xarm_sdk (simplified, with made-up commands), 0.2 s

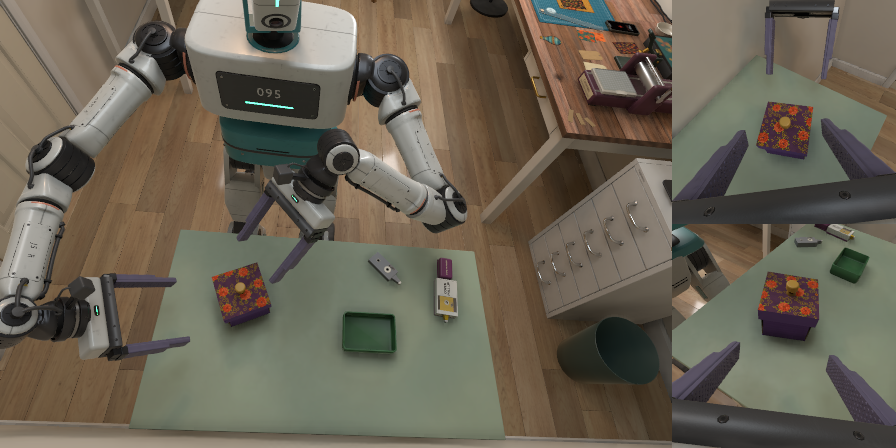R 542 -141 93, -32 65 -69, 90 44 0, 118. L 443 21 187, 46 -48 -75, -72 -69 0, 100. Base. Camera 730 111 861, -49 7 -87, -6 99 11
right.set_servo_cartesian([542.0, -140.5, 92.8, 179.8, -46.2, 116.3])
right.set_gripper_position(781)
left.set_servo_cartesian([443.0, 21.3, 186.6, -179.6, -41.4, -46.7])
left.set_gripper_position(662)
base.move(0.0, 0.0, 0.0)

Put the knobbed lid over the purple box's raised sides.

right.set_servo_cartesian([542.0, -140.5, 92.8, 179.9, -46.1, 116.3])
left.set_servo_cartesian([433.1, 31.4, 205.1, -179.7, -40.6, -46.6])
base.move(-0.2, 0.0, 0.0)
